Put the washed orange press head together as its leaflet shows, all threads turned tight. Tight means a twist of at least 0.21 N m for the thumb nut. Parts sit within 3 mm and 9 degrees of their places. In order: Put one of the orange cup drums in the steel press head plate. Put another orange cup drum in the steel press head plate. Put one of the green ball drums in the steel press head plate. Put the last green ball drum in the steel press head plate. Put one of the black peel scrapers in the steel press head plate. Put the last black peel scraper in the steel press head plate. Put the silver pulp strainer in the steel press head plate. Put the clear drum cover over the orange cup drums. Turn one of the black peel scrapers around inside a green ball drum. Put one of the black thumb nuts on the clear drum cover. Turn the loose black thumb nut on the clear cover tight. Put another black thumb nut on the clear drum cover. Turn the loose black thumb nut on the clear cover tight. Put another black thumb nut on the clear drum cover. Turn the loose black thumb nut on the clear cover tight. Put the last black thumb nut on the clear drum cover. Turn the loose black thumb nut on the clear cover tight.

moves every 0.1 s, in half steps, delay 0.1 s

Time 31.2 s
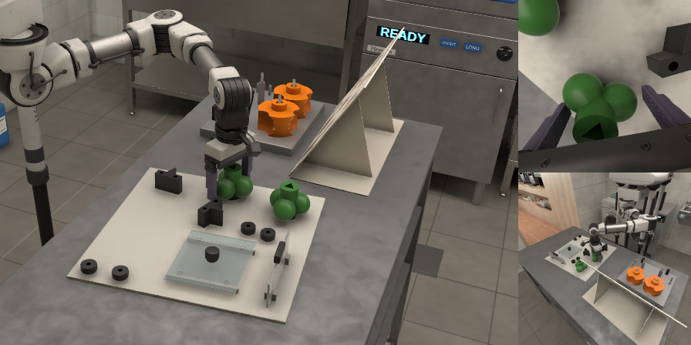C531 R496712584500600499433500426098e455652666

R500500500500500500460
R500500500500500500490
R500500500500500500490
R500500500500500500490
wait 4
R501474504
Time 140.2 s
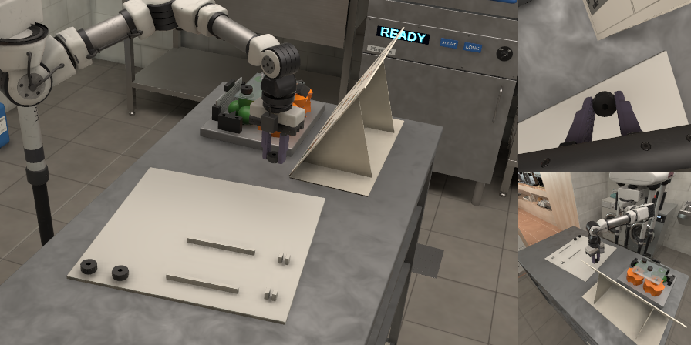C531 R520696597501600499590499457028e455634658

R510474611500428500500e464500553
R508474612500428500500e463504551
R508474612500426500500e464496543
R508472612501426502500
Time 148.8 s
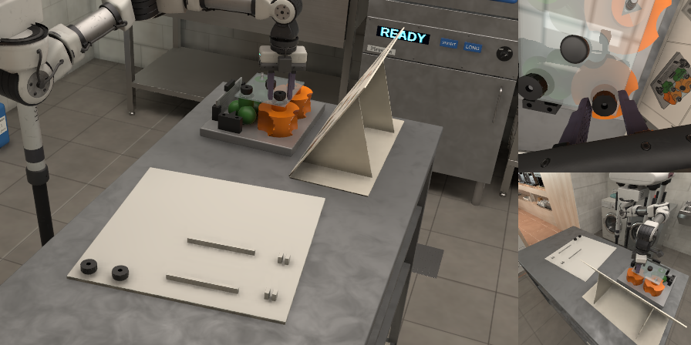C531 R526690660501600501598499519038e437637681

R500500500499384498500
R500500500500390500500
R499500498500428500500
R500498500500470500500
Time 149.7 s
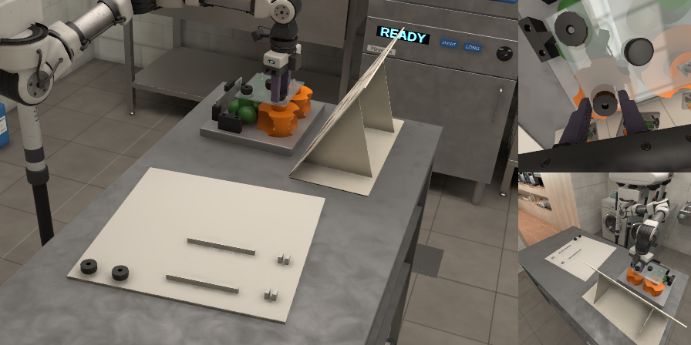C531 R526690659501600501551499586038e437632679

hold
hold
R500500500500500500491
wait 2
R500500500501548502500
R500500500501594502500
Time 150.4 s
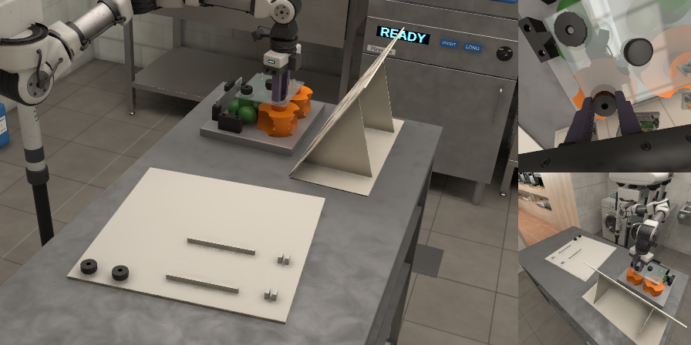C531 R526690660501600501553499585029e437632679

R500500500501616502500
R500500500501616502500
R499500498501618502500
R499500498501618502500
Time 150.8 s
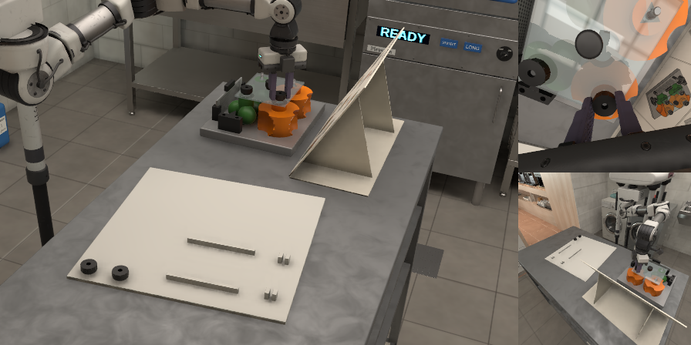C531 R526690660502600501598498521029e437635681

R499500498501618502500
R499500498501618502500
R499500498501618504500
R499500498501618504500
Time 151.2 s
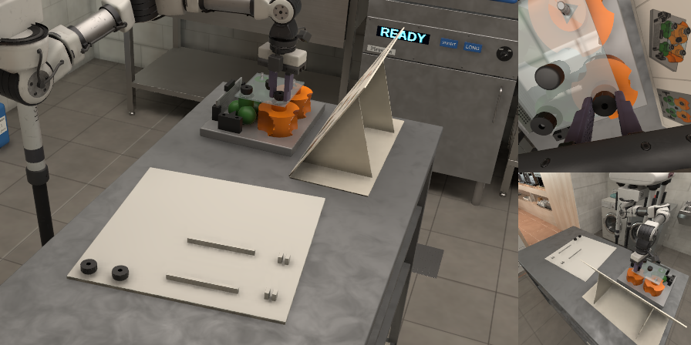C531 R526690660502600500581498441029e437639682

R499500498501618504500
R499500498501620502500
R500498500501620502500
R499498498501618502500
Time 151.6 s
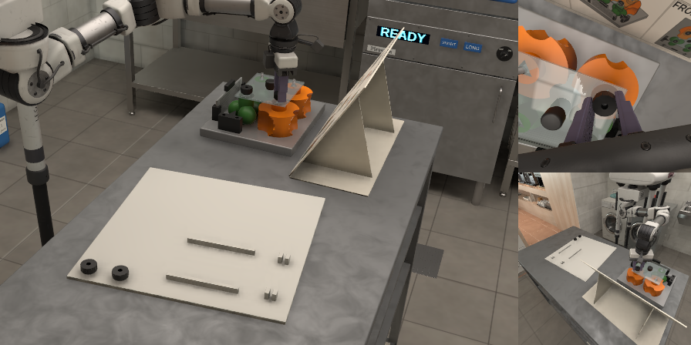C531 R526690660502600500510500400029e438641682

R499498498503618501500
R499498498503618501500
R500498500503618501500
R500498500503618501500
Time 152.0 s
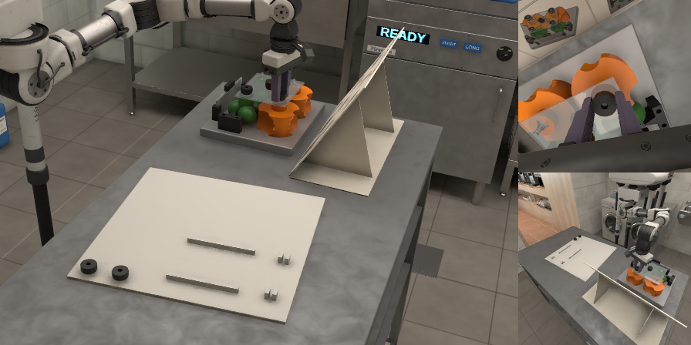C531 R526690660501600500433501426029e438644683

R500498500503618501500
R500498500503618501500
R500498500501618502500
R500498500501618502500
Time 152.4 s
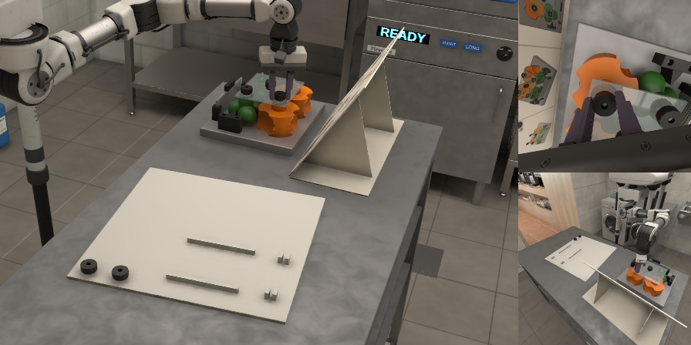C531 R526690660501600501400501500029e438646683

R500498500501618502500
R500498500501618502500
R500498500501618502500
R500498500503618501500
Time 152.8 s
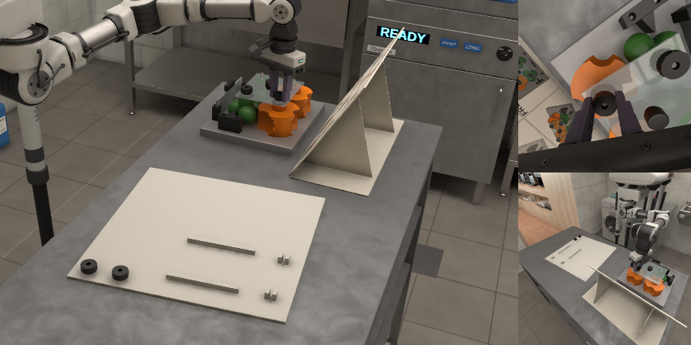C531 R526690660502600500433501574029e438647683

R500498500503618501500
R500498500503610501510
R500498500503572501508
R502498499503530501500
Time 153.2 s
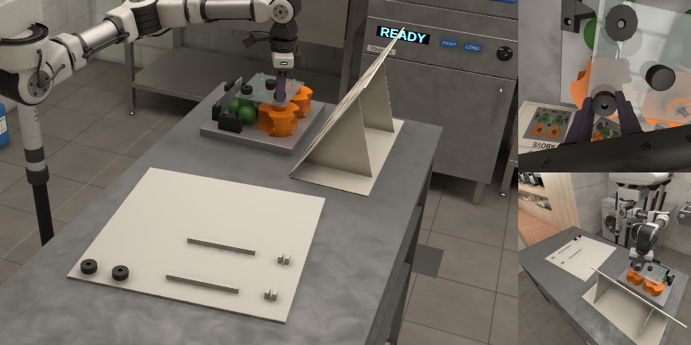C531 R526690660502600499505500600029e439649684

hold
hold
R500500500
R498500501500492500500
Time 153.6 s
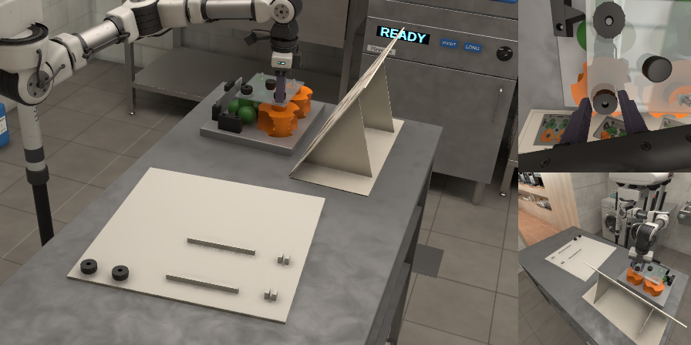C531 R526690659501600500511500599037e439649683

R498500501500454500500
R500500500500410500500e500504500
R500500500500386500500
R500500500500382500500
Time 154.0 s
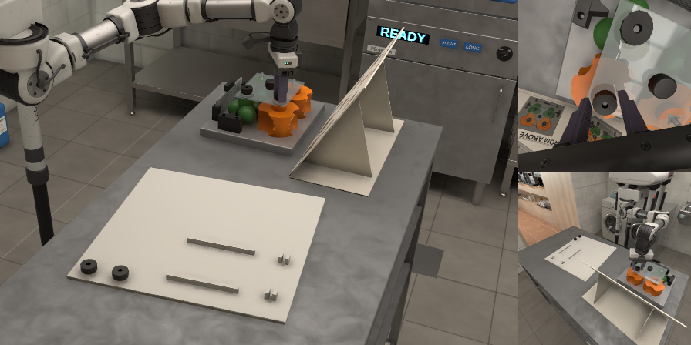C531 R526690659501600500470500595037e439649683

R501500502499382498500
R500500500499382498500
R500500500499382498500
R500500500500382500500
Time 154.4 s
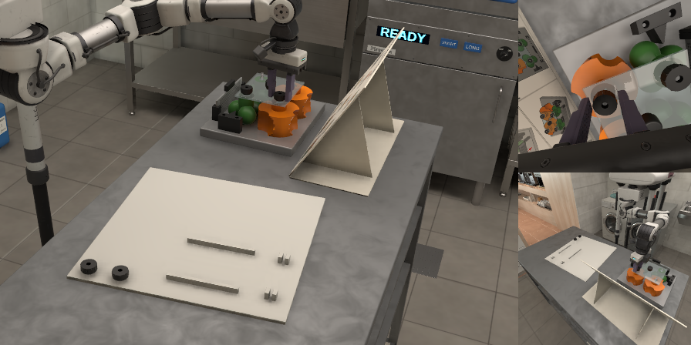C531 R526690660501600500409501542037e439648683

R500500500500382500500
R500500500499382498500
R500500500499382498500
R498500501499382498500
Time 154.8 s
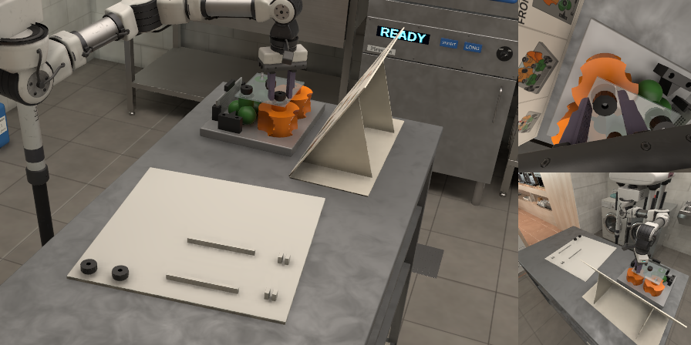C531 R526690660501600501408501460037e439646683

R500500500500382500500
R500500500500382500500
R500500500499382498500
R500500500499382498500
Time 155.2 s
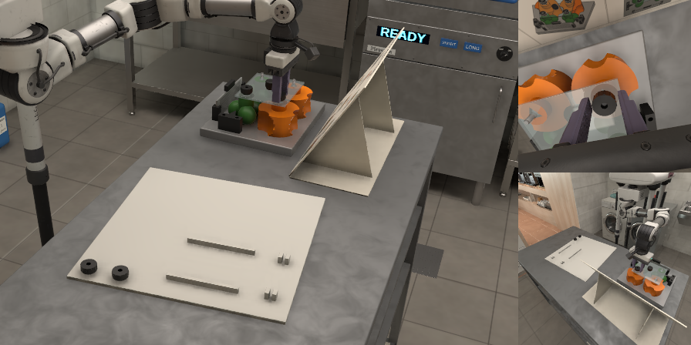C531 R526690660501600501468501405037e438644682

R500500500499382498500
R500500500500382500500
R500500500500382500500
R500500500499384498500
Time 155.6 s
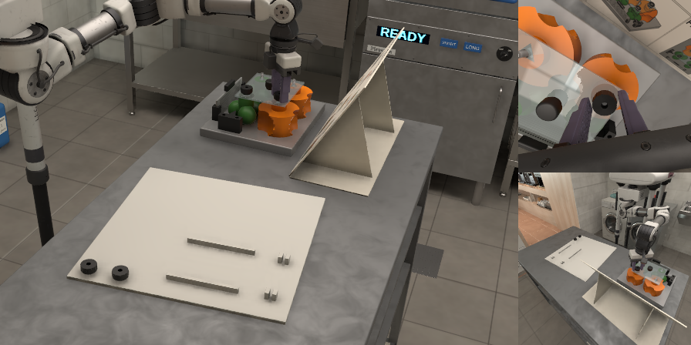C531 R526690660501600501549500413037e438641682

R500500500499384498500
R498500501500382500500
R500500500500382500500
R500500500500382500500
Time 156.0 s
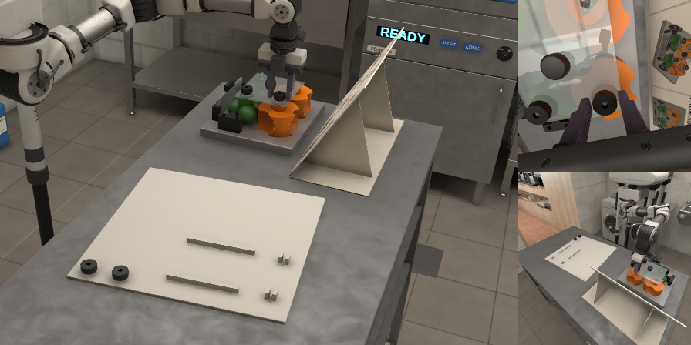C531 R526690660501600500597499477037e437638682

R500498500499382498500
R500500500500382500500
R500500500500382500500
R500500500500390500500
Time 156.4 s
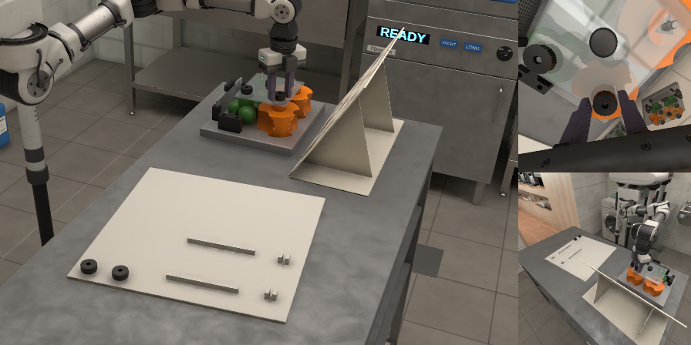C531 R526690660501600500582499557037e437635680

R500500500500428500500
R500500500500470500500e500502500
hold
R500500500500500500487
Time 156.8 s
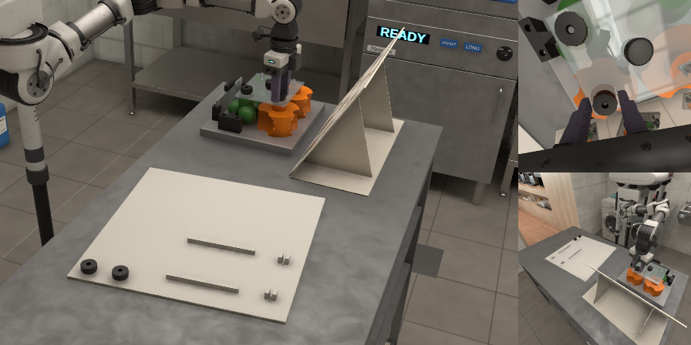C531 R526690659501600500551499586037e437633679

hold
hold
hold
hold
R498500501500500500494
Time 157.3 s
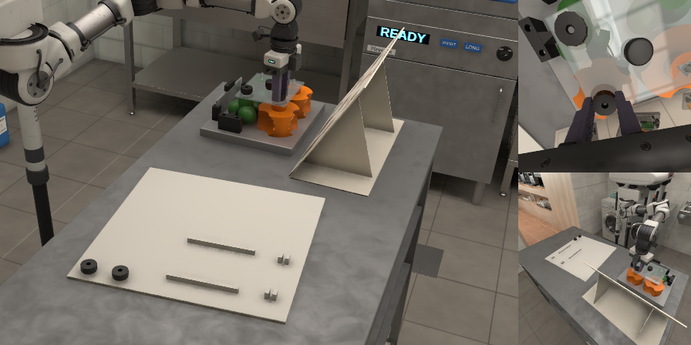C531 R526690660501600500551499586028e437633680

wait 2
R500500500500548500500
R500500500500594500500
R500500500500616500500
R500500500501616502500
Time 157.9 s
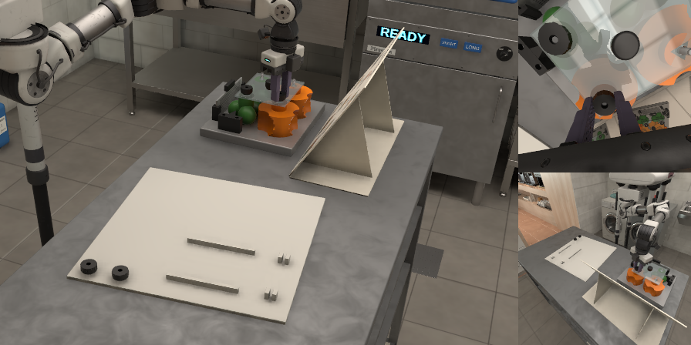C531 R526690660501600501575499566027e437635680

R500500500501618502500
R500500500501618502500
R500500500501618502500
R500500500501618502500
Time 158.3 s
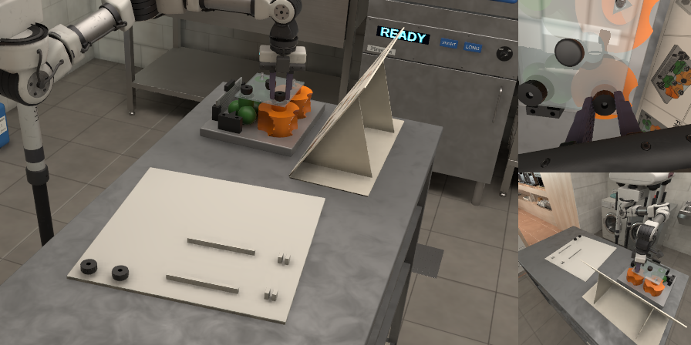C531 R526690660502600500599498489027e437638681

R500500500501618502500
R500500500501618502500
R500500500503618501500
R500498500503618501500
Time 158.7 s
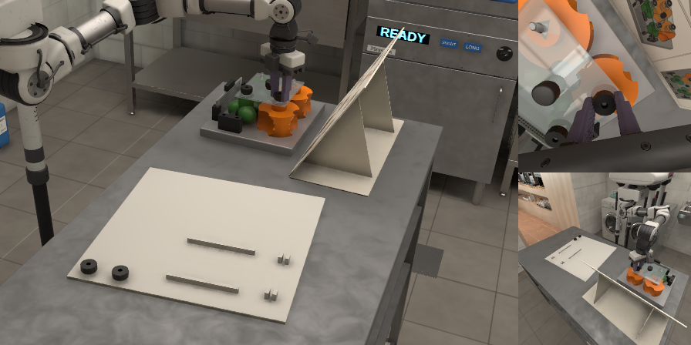C531 R526690660502600500559499419027e437641682

R500498500503618501500
R500498500503620501500
R500498500503620501500
R500498500503618501500
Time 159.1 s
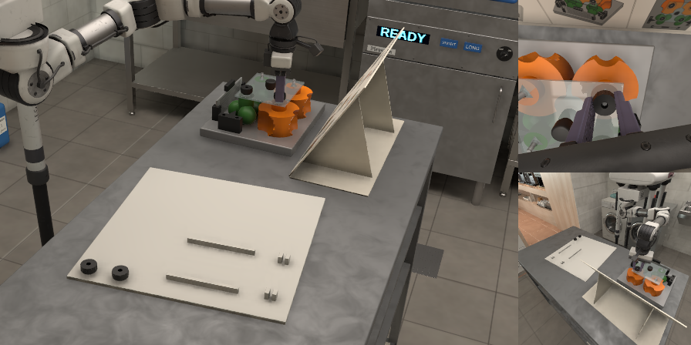C531 R526690660502600500479500402027e438643683

R500498500503618501500
R500498500503618501500
R500498500503618501500
R500498500503618501500
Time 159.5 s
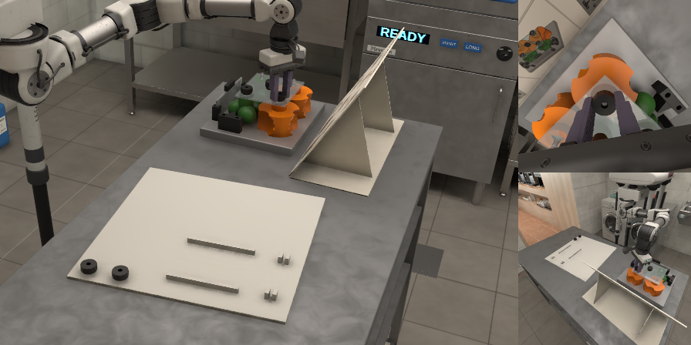C531 R526690660501600500413501450027e438645683

R499498498503618501500
R499498498503618501500
R499498498501618502500
R500498500501618502500
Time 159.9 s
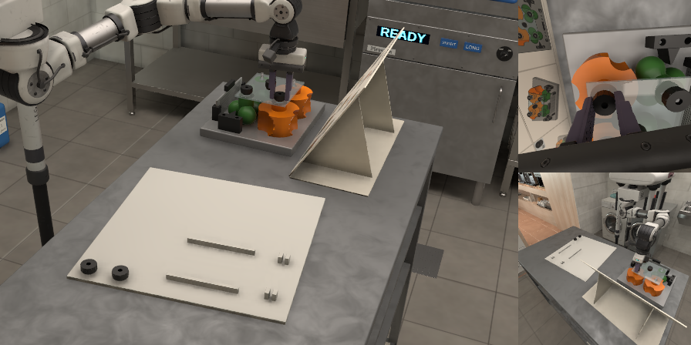C531 R526690660501600500405501531027e439647683

R500498500501618502500
R500498500501618502500
R499498498503618501500
R499498498503610501510
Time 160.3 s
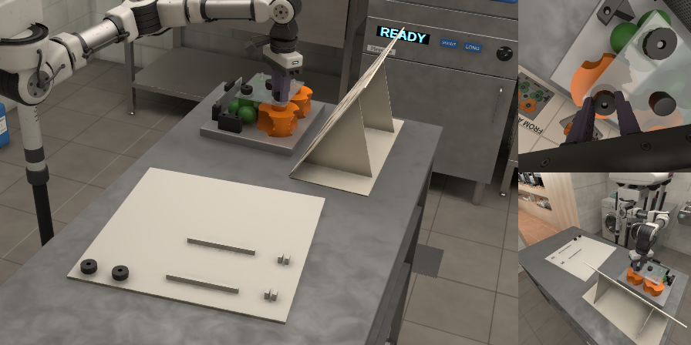C531 R526690660502600500459501591027e439648683

R499498498503572501500
R500498500503530501500
hold
R500500500501492502500
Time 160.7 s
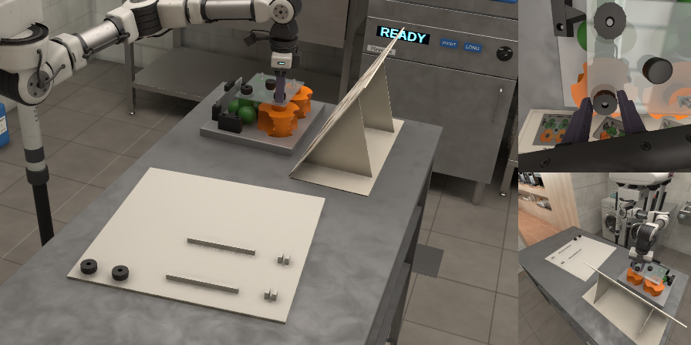C531 R526690659502600500511500599037e439649683

R500500500500452500500
R500500500500410500500
R498500501499388498500e499502503
R500500500499384498500
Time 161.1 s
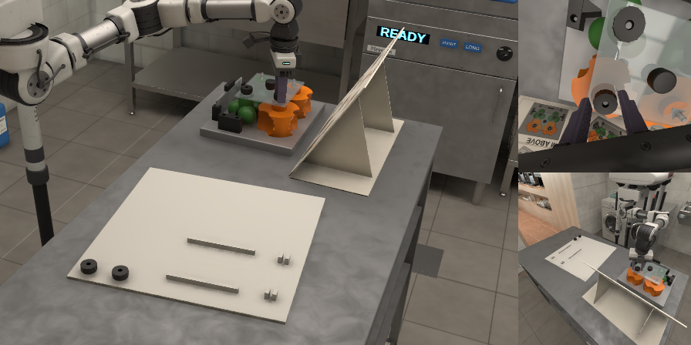C531 R526690660501600501480500598037e439648683

R501500502499382498500
R500500500500382500500
R500500500500382500500
R500500500500382500500
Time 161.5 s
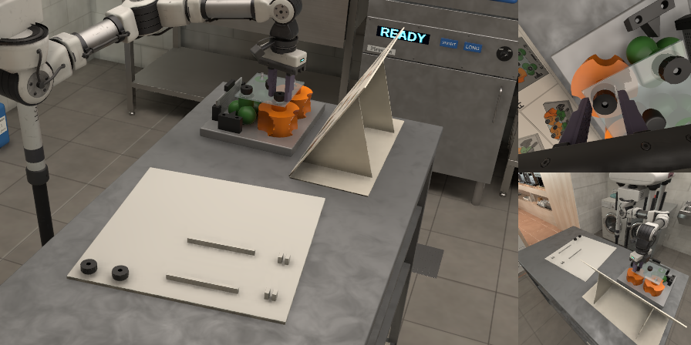C531 R526690660501600501414501551037e439648683

R500500500499382498500
R500500500499382498500
R500500500499382498500
R500500500500390500500
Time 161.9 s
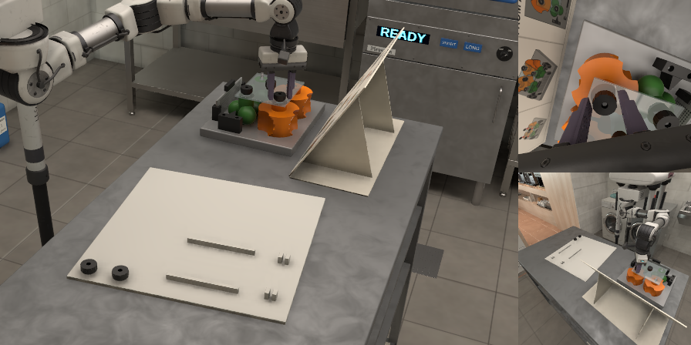C531 R526690660501600501404501471037e439646683

R500500500500428500500
hold
hold
R500500500500500500487
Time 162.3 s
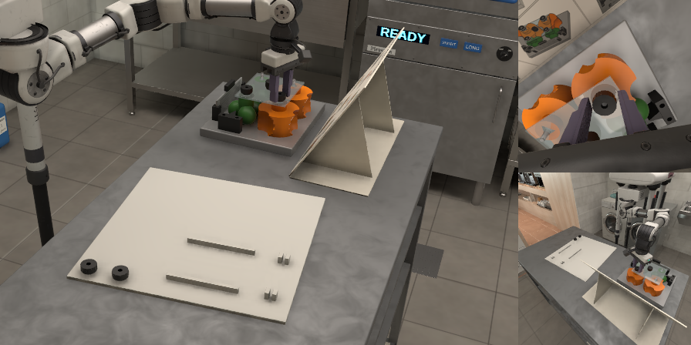C531 R526690659501600501432501426037e439645682

hold
hold
hold
hold
R498500501500500500493
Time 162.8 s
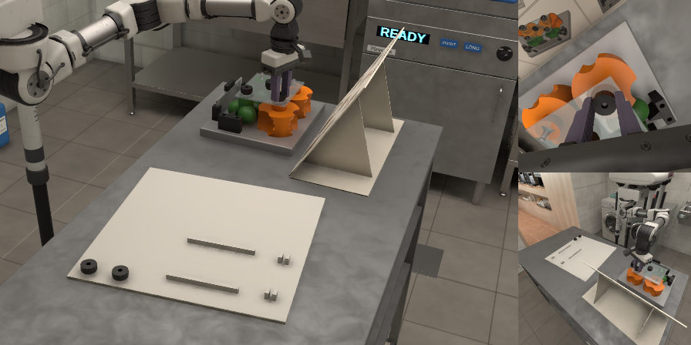C531 R526690660501600501432501426028e439645682

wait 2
R500500500500542500500
R500500500500584500500
R500500500500604500500
R500500500501604502500
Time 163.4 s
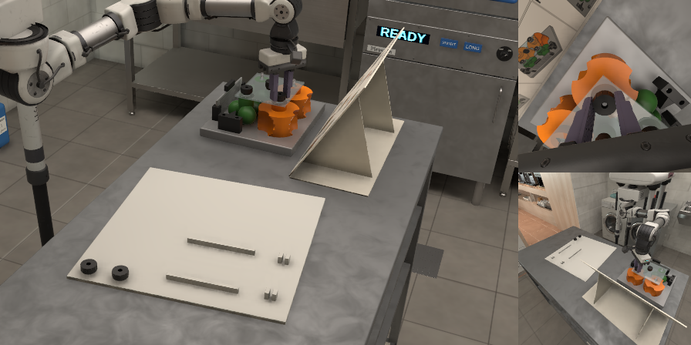C531 R526690660501600501410501456028e439645683

R500500500501604502500
R500500500501604502500
R500500500501604502500
R500498500501604502500
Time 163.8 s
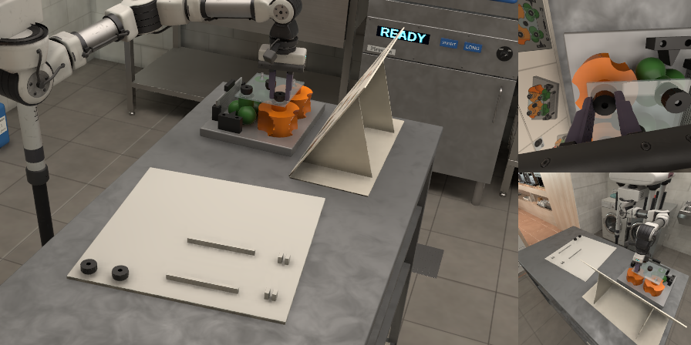C531 R526690660501600501404501528028e439647683

R500498500501604502500
R500498500501606502500
R500500500501606502500
R500500500501600502500
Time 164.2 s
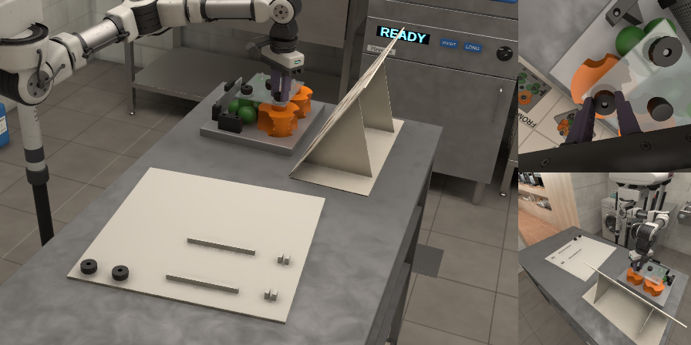C531 R526690660502600501447500585027e439648683

R500500500501566502500
hold
R499500498500508500500
hold
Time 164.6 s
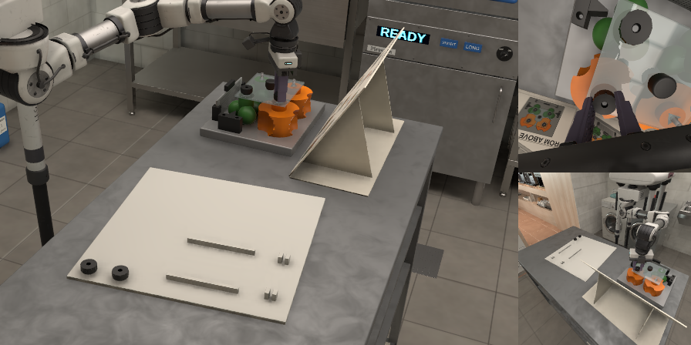C531 R526690660501600501481500598028e439649683

R499500498500504500514
hold
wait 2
R500500500
hold
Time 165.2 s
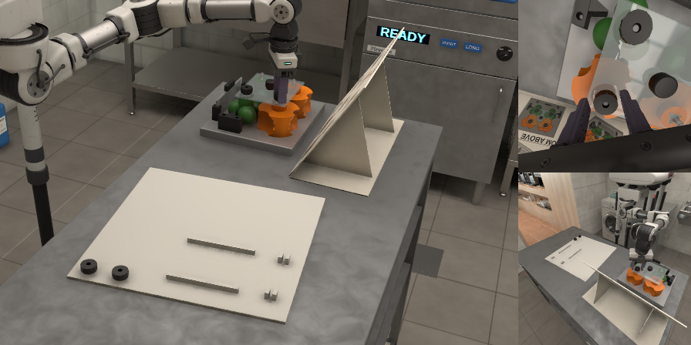C531 R526690659501600501482500598042e439649683

R500496500
R498478494500498500500
R492462484500492500500
R475468454500480500500
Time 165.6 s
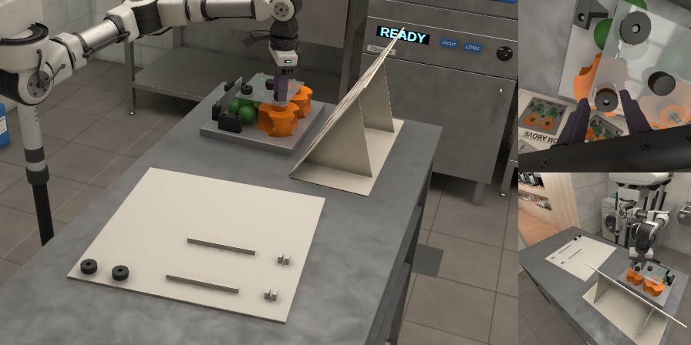C531 R526687659501600500482500598042e439648683

R458486426500466500500
R447504406500458500500e486484507
R445512401500456500500
R443516399500456500500
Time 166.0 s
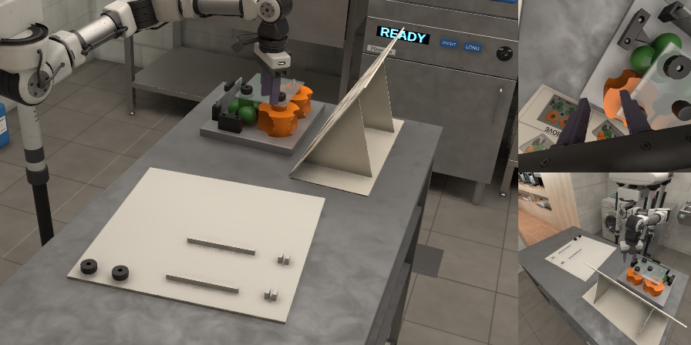C531 R517685643501600501459500591042e437644684

R445516399498456501500
R445516399498454501500
R445518399498454501500
R445518399498456501500
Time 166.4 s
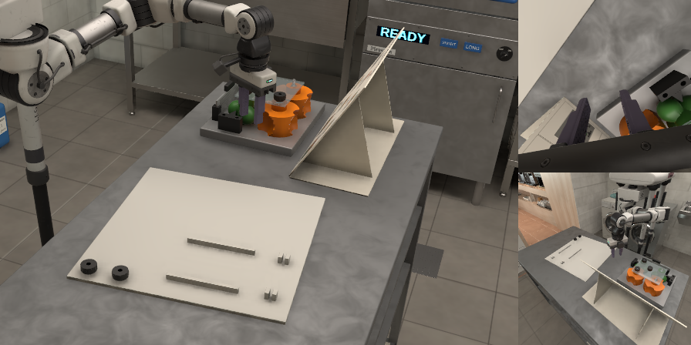C531 R506688623501600501432500574042e438642683

R445518399498456501500
R445516401500456500500
R445516401500456500500
R447516400498456501500
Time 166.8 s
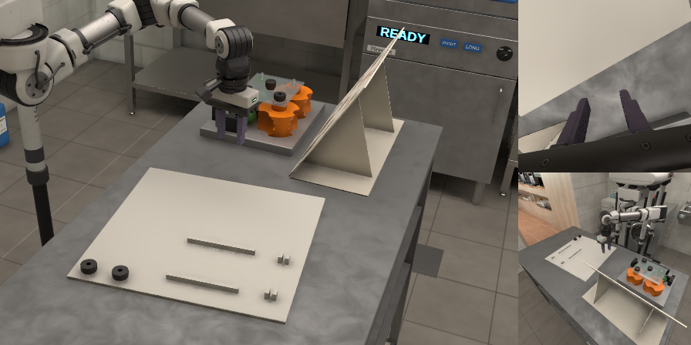C531 R495692602501600501413500549042e442639677

R445518401498456501503
R445516401498454501500
R445516401500454500500
R447516400500456500500
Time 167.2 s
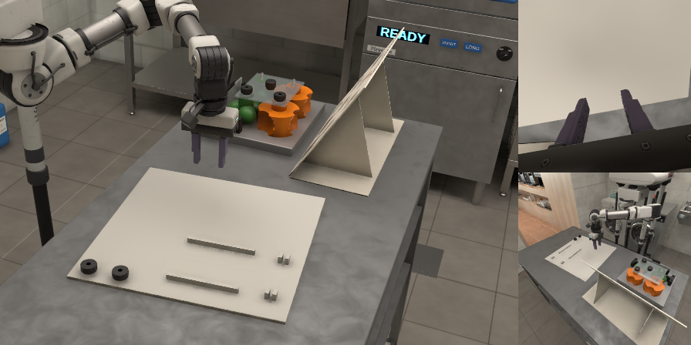C531 R483695581500600501402500519045e449636667

R446518398500456500500e546512428
R445516399500456500500e546518426
R445518401498456501500
R447516400499456498500
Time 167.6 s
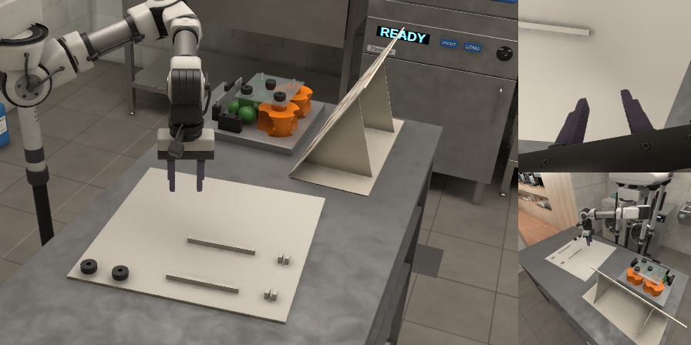C531 R472699560500600501401500488045e458636652

R447516400499454498500
R447516400499454498500e522496401
R445518401498456501500e524524402
R445518401500456500500e521528399
